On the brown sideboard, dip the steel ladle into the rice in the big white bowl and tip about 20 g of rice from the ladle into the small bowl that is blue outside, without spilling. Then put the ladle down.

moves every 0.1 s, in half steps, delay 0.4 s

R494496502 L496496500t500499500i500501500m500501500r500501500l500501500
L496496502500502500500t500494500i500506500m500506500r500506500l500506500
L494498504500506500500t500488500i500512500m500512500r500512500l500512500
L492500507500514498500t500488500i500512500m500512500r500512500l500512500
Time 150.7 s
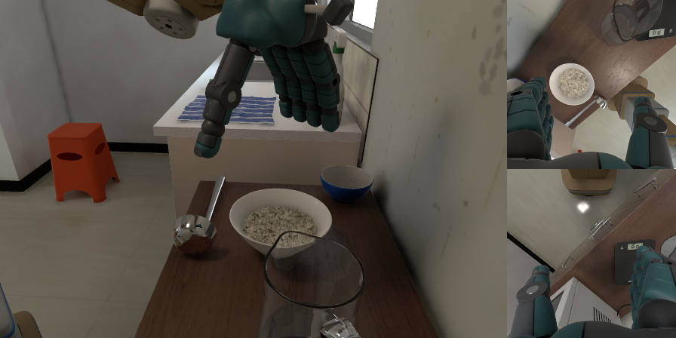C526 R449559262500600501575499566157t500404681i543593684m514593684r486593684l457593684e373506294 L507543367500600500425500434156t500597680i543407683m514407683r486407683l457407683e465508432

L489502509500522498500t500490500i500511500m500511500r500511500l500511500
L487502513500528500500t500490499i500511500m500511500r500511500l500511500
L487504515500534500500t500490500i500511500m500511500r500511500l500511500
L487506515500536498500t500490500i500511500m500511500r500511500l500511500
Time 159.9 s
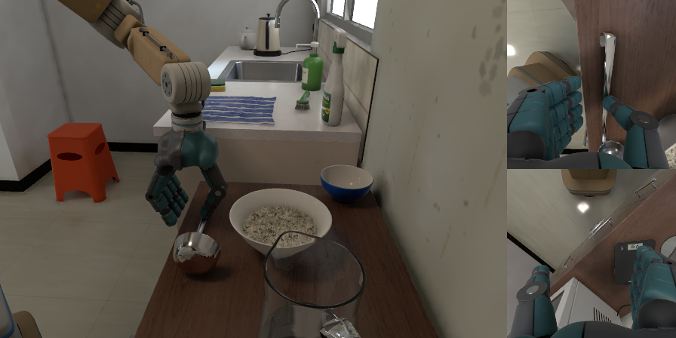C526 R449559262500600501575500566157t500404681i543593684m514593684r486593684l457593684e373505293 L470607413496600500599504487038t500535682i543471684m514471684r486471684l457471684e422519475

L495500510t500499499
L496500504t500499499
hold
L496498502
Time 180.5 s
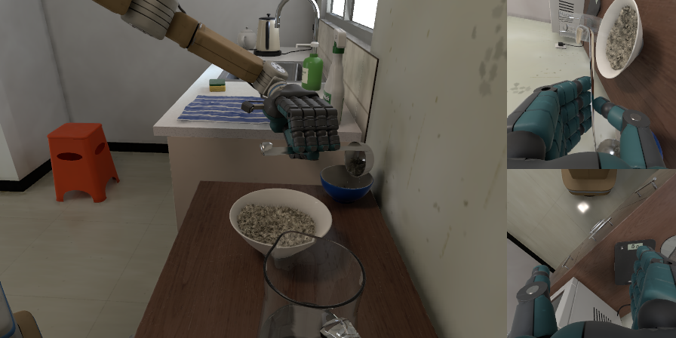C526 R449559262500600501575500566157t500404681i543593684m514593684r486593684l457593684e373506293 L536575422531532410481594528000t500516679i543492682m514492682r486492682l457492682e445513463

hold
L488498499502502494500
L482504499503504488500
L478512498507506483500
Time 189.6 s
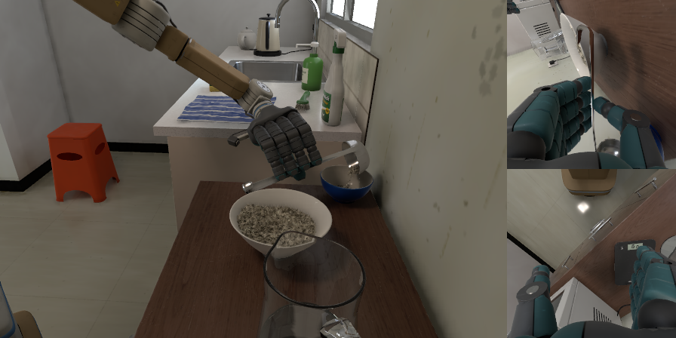C526 R449559262500600501575500566157t500404681i543593684m514593684r486593684l457593684e373506293 L528589423533533412523588542000t500516679i543492682m514492682r486492682l457492682e439519463

hold
L494492498502500500500
hold
L494492500
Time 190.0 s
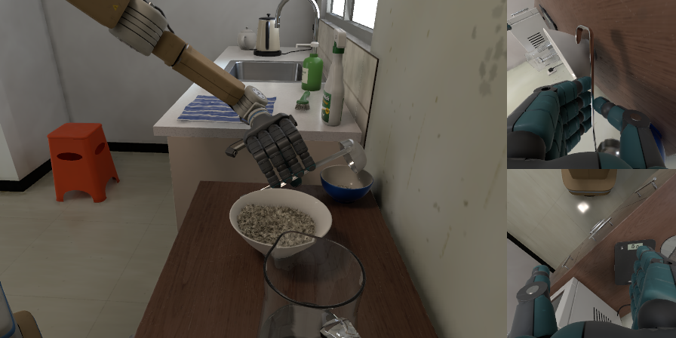C526 R449559262500600501575500566157t500404681i543593684m514593684r486593684l457593684e373506293 L526593423535534412535582545000t500516679i543492682m514492682r486492682l457492682e438521462

hold
hold
L492490499504504496500
L486486497505508492500
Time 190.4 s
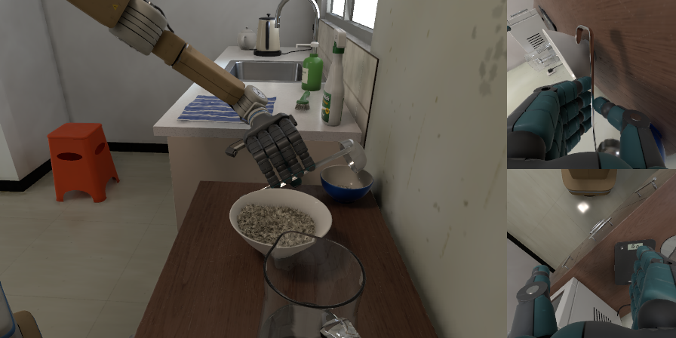C526 R449559262500600501575500566157t500404681i543593684m514593684r486593684l457593684e373505293 L526593423534534413535582546000t500516679i543492682m514492682r486492682l457492682e438521462

L480478498511516487500
L474470498515522485500
L469464494519528485500
L467464488519530489500
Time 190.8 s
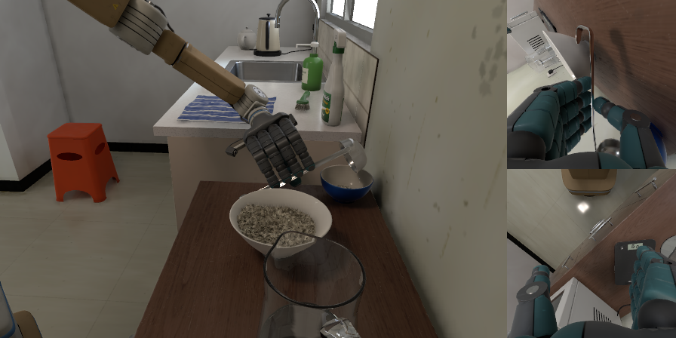C526 R449559262500600501575500566157t500404681i543593684m514593684r486593684l457593684e373506293 L526592423533535412537580546000t500516679i543492682m514492682r486492682l457492682e438521462

L466464478521530492500
L466466469522532494500
L463468461522532494500
L463474457522530494500
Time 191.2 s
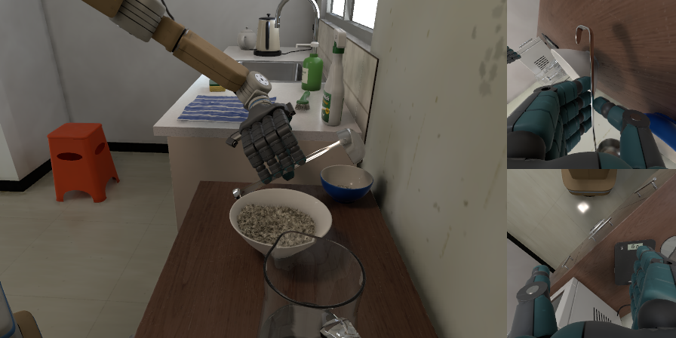C526 R449559262500600501575500566157t500404681i543593684m514593684r486593684l457593684e373506293 L520588422521543412553570547000t500516679i543492682m514492682r486492682l457492682e436515469

L460480453522530494500
L458484451522530494500
L456488449522528494500
L456490447521528492500
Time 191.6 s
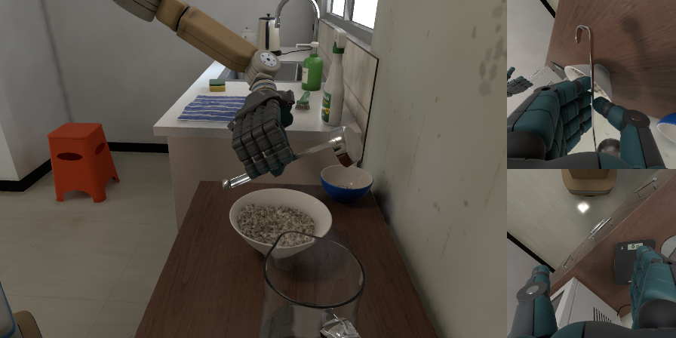C526 R449559262500600501575500566157t500404681i543593684m514593684r486593684l457593684e373505293 L513582415504557418566560545000t500516679i543492682m514492682r486492682l457492682e437504476

L456492445521528492500
L454494445521528490500
L452494446519528489500
L450494446519526487500
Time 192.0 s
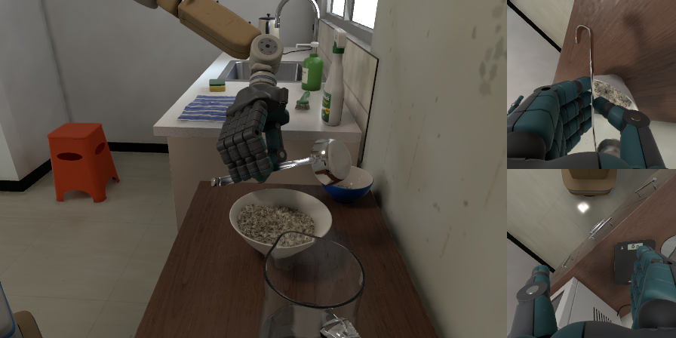C526 R449559262500600501575500566157t500404681i543593684m514593684r486593684l457593684e373505293 L504581404489570430577551539000t500516679i543492682m514492682r486492682l457492682e440497477

L450498448519526487500
L450502450519526485500
L450510452519526483500
L452516453519526481500
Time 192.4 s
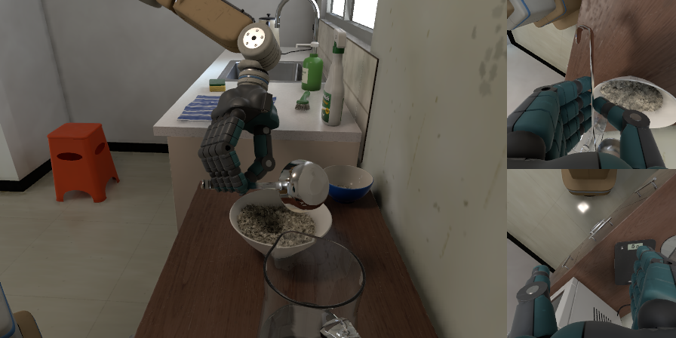C526 R449559262500600501575500566157t500404681i543593684m514593684r486593684l457593684e373506293 L494581392482582445588539529000t500516679i543492682m514492682r486492682l457492682e442497475

L456524455520524478500
L463528457520522478500
L471532456520520478500
L479536455522518478500
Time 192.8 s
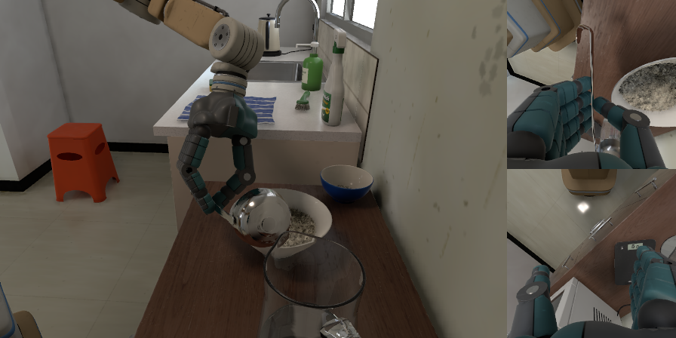C526 R449559262500600501575500566157t500404681i543593684m514593684r486593684l457593684e373506293 L484584382483591462596524516000t500516679i543492682m514492682r486492682l457492682e442506471

L488538453524516476500
L496538452526514476500
L499542460522510478500
L500546470517508483500
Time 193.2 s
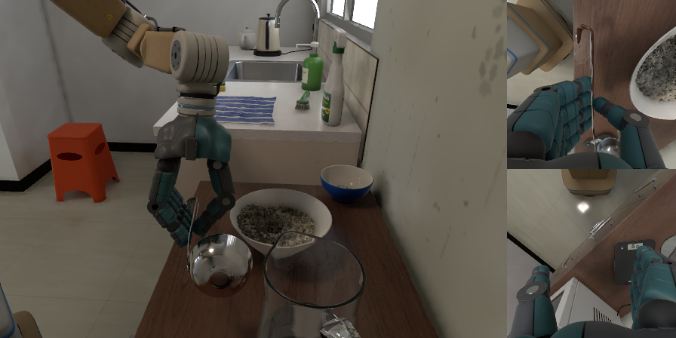C526 R449559262500600501575500566157t500404681i543593684m514593684r486593684l457593684e373506293 L477592372494598479600507502000t500516679i543492682m514492682r486492682l457492682e435527458

L499542484509504487500
L498534496503502490500
L498522502
L498510502
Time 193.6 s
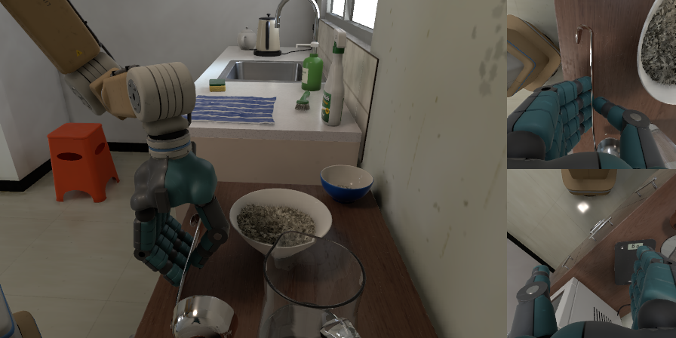C526 R449559262500600501575500566157t500404681i543593684m514593684r486593684l457593684e373506293 L477601363508600496599491493000t500516679i543492682m514492682r486492682l457492682e423547433

L496502500
hold
hold
hold
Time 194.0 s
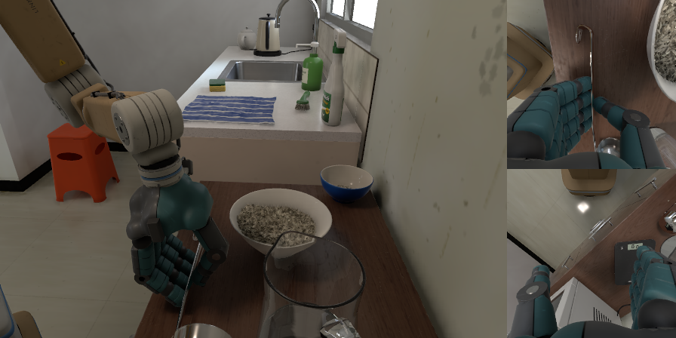C526 R449559262500600501575500566157t500404681i543593684m514593684r486593684l457593684e373506294 L478608362514599499599486491000t500516679i543492682m514492682r486492682l457492682e415551426

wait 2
L500498502
L502500502
L500498502
hold
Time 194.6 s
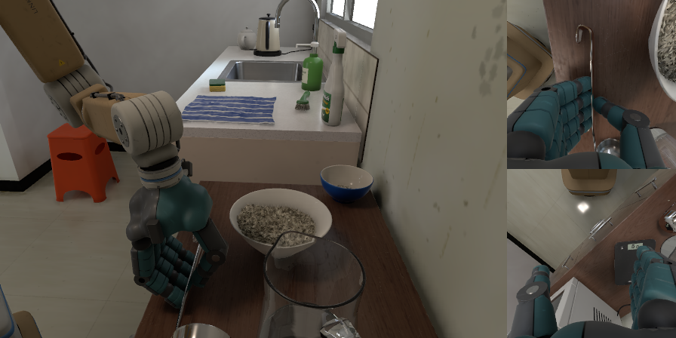C526 R449559262500600501575500566157t500404681i543593684m514593684r486593684l457593684e373505293 L478608362514599499599486491000t500516679i543492682m514492682r486492682l457492682e415551426

hold
hold
L498502500t500490496i500504498m500502499r500504498l500505498
L498506500t500499500i500501500m500501500r500501500l500501500
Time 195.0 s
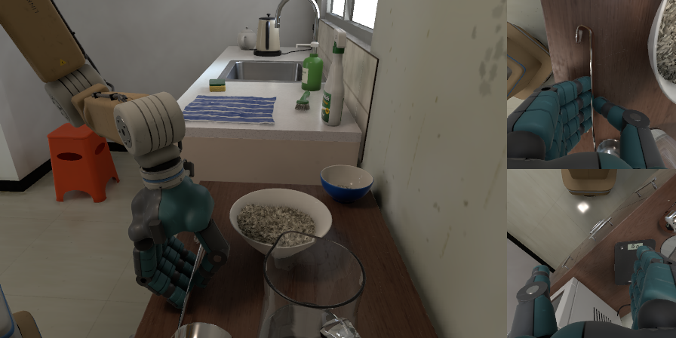C526 R449559262500600501575500566157t500404681i543593684m514593684r486593684l457593684e373505293 L478609362514599499599486491000t500516679i543492682m514492682r486492682l457492682e415551427

L496504500t500501500i500499500m500499500r500499500l500499500
Lt500502500i500499500m500499500r500499500l500499500
L496496500t500502500i500498500m500498500r500498500l500498500
L498492500t500503500i500498500m500497500r500498500l500498500
L498482500500500502500t500509500i500489500m500489500r500489500l500492499
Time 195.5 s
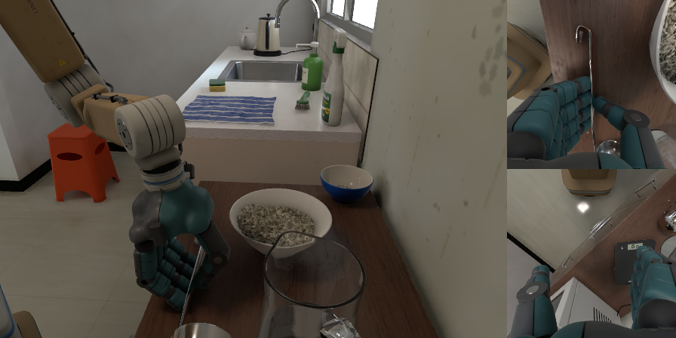C526 R449559262500600501575500566157t500404681i543593684m514593684r486593684l457593684e373505294 L478610362514599499599486491000t500517679i543491683m514491683r486491683l457491683e415551427

L498470500t500513500i500485500m500485500r500485500l500484500
L498450500500500504500t500510500i500486500m500486500r500486500l500485500
L500430500500500506500t500506501i500492501m500492501l500491501
L500418500500500506500r500496501
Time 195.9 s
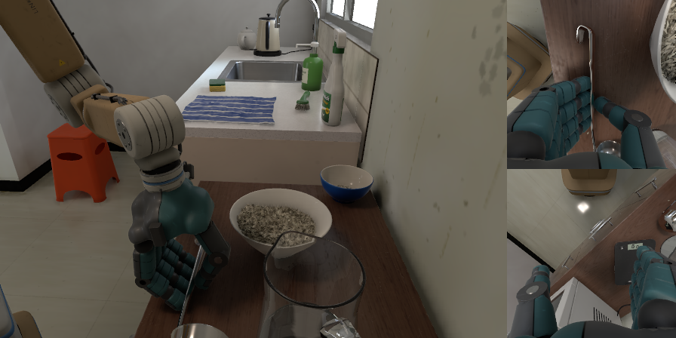C526 R449559262500600501575500566157t500404681i543593684m514593684r486593684l457593684e373505294 L478609362514599499599486491005t500519679i543488683m514488683r486488683l457488683e415551426

L500416500500500506500
L498418500501500508500i500499500m500499500
L500424500
L498442500502500506500
